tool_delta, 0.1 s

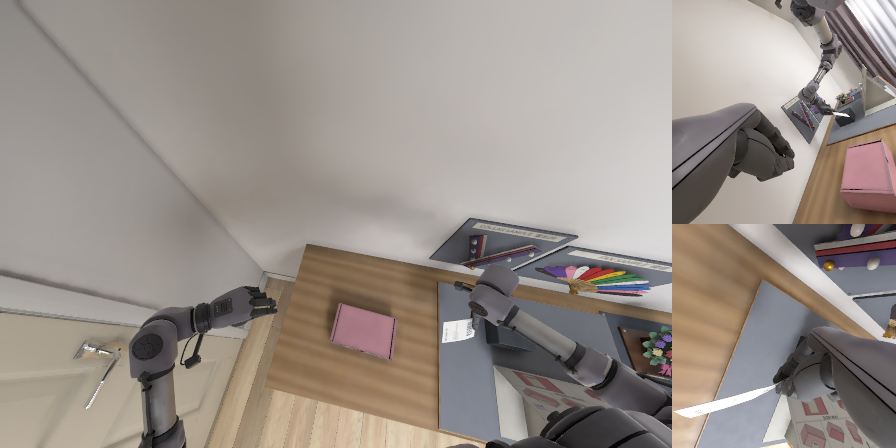R 437 773 72, -9 69 -72, 56 63 53, 0, tips 12 42 125, 21 49 125, 5 44 69, -11 40 61, -27 38 56. L -169 618 91, 58 79 19, -75 62 -25, 0, tips 15 -41 124, 21 -51 126, 5 -49 125, -12 -42 60, -27 -38 55. Base. Camera 1722, 0 87 49, 100 0 0

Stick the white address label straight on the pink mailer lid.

R520487508509515507501t503512495i499487494m500500499r500501498l500501499 L500500500t501497499i500503499m500501500r500500500l500500500 B500500500
